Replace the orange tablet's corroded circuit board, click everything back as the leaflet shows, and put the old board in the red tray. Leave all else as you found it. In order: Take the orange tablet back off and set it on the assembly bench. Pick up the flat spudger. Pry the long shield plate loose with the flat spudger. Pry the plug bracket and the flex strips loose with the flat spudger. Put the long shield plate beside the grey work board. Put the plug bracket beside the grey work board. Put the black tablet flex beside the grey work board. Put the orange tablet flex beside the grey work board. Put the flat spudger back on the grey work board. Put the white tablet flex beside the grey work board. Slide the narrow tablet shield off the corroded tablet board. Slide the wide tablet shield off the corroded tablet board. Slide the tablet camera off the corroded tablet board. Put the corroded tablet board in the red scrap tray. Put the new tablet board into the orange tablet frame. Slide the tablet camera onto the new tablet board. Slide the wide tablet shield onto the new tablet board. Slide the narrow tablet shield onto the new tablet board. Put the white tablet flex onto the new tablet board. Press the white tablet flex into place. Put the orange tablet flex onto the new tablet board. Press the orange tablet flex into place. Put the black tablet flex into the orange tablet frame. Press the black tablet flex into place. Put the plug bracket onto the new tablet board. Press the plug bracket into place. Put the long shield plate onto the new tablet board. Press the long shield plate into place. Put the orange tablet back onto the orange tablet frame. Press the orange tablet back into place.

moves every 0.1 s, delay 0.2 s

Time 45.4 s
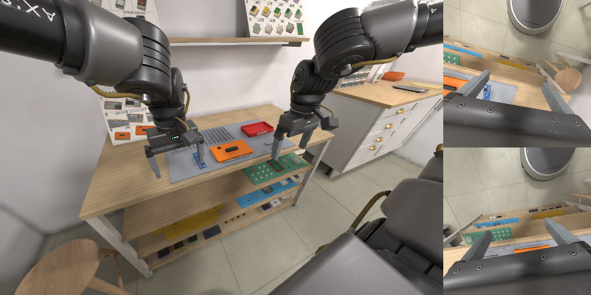C536 R554576337500600500411500454110e606491302 L473577322500600500411500454110e443488261 E473536

hold
R500498500 L500498500
R500494500e500494500 L500494500e500494500
R500488500e500488500 L500488500e500488500
R500482500e500482501 L500482499e499481500
R500478499e500478500 L500478499e500478500
R500472499e500475498 L499473500e500475498
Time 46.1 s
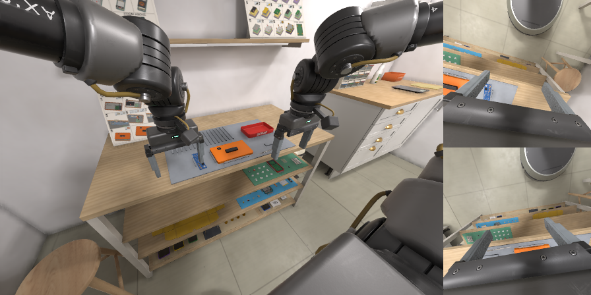C536 R554575337500600500411500454110e606491302 L473577322500600500411500454110e444488261 E473536

R500471500e499474497 L499471500e501475498
R500474500e499476498 L500474499e500476499
R499477500e499477500 L500477499e500477500
R499478500e500478500 L500478500e500478500
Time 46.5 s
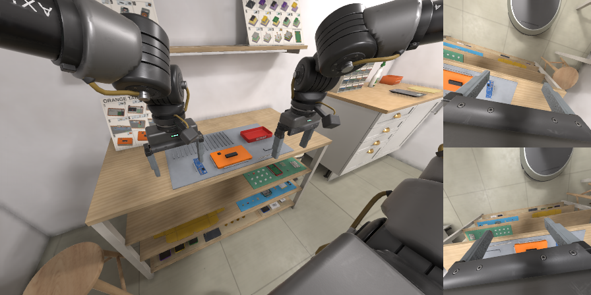C536 R554574337500600500411500454110e606491301 L473576322500600500411500454110e444488261 E473536

R500478500e500478501 L500478501e500478500
R500478499e500478500 L500478500e500478501
R500477499e500477500 L500477500e500477500
R500476500e500477500 L500476500e500477500
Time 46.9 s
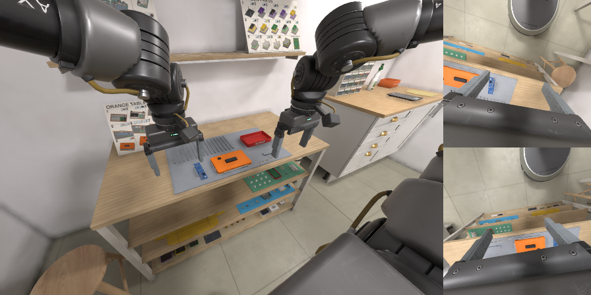C536 R554574338500600500411500454110e606490301 L473575321500600500411500454110e444487260 E473536

R500478500e500477501 L500478500e500477500
R500477500e500477500 L500478499e500477500
R500478500e500477500 L500478500e500477500
R500476500e500477500 L500476500e500477500
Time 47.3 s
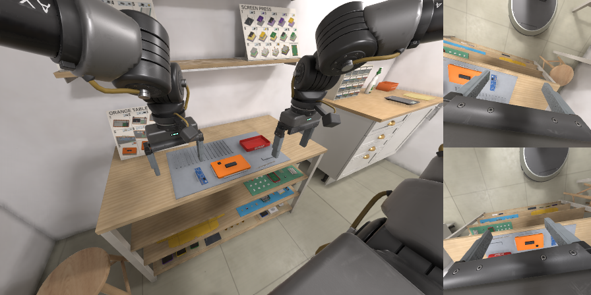C536 R554574338500600500411500454110e606490301 L473575322500600500411500454110e444488261 E473536

R500477499e500477501 L500477500e500477500
R499477499e500477501 L499477499e499477500
R499477500e500477500 L499477500e499477500
R500479500e500478501 L500479500e499478501
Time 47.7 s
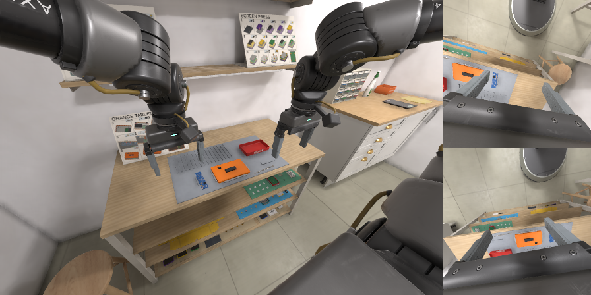C536 R554574337500600500411500454110e606489301 L473575322500600500411500454110e444486261 E473536

R500483500e501480503 L500484500e500480503
R500490500e501486503 L500489500e499485502
R500496500
hold
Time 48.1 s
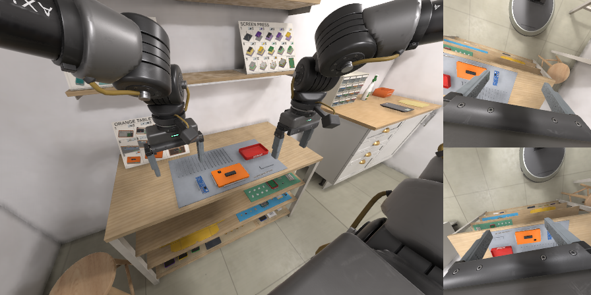C536 R554574337500600500411500454110e606490302 L473576322500600500411500454110e444487261 E473536

hold
hold
L500499499
hold
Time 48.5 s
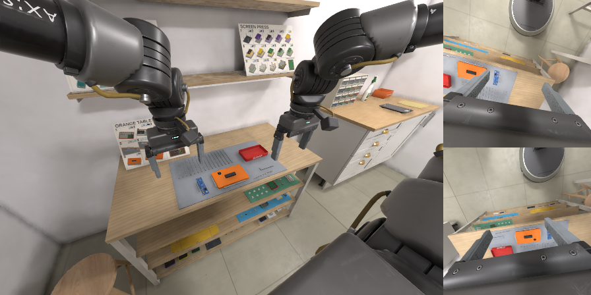C536 R554576337500600500411500454110e606491302 L473577322500600499411500454110e443488261 E473536

Le496502502
Le491506507
Le487509510
Le487511512
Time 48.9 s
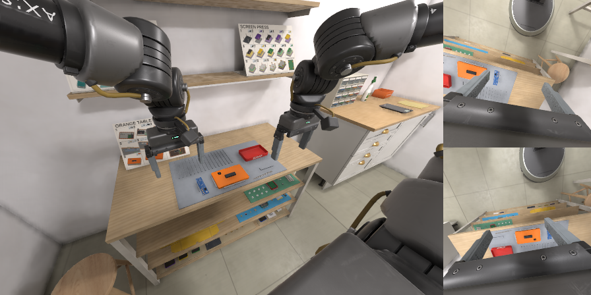C536 R554576337500600500411500454110e606491302 L473577322500600500411500454110e443488262 E473536

Le487513513
Le488514513
Le491512511
hold
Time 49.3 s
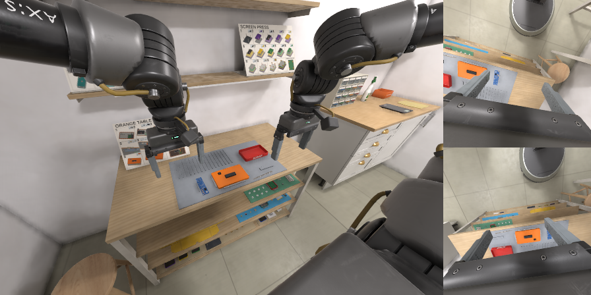C536 R554576337500600500411500454110e606491302 L473577322500600500411500454110e438493266 E473536

hold
hold
B500500499
B500500494
